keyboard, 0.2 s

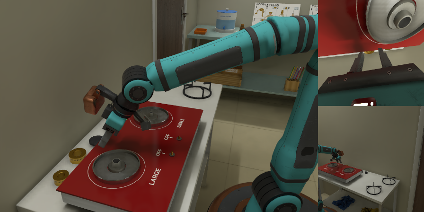R -168 475 665, -49 87 8, -16 0 -99, 43. Camera 593, 0 47 88, 100 0 0

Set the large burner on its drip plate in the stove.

> a29 f2 w13 e15 l1 z18
